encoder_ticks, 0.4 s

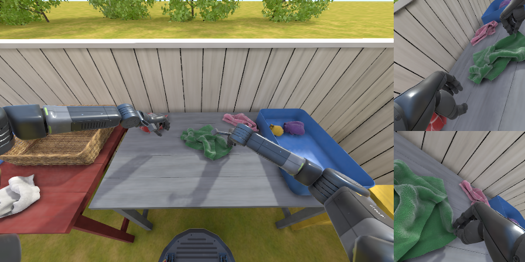R joints 52 35 -61 98 23 -80 66, 547 -179 830, 3 -2 -100, 98 -21 3, 0, tips 15 39 124, 22 52 126, 4 51 126, -13 47 121, -28 49 109. L joints 103 43 -124 92 78 -21 26, 578 175 897, 11 -7 -99, -82 56 -13, 32, tips 15 -24 124, 21 -70 125, 4 -71 125, -12 -71 122, -28 -73 109. Torso joints 294. Base. Head 0 43. Camera 96 1 1386, 70 0 -71, 0 -100 0
2634,2451,1352,3168,2306,1137,2800,0,15,39,124,22,52,126,4,51,126,-13,47,121,-28,49,109,3223,2539,639,3093,2933,1809,2345,32,15,-24,124,21,-70,125,4,-71,125,-12,-71,122,-28,-73,109,294,0,0,2048,2048,2537

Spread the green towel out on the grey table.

2598,2523,1351,3281,2333,1175,2753,0,20,72,106,19,31,116,5,41,120,-13,47,121,-28,49,109,3200,2446,669,3037,2980,1784,2316,32,15,-23,125,21,-70,126,4,-70,125,-12,-71,122,-28,-73,109,294,0,0,2048,2048,2537
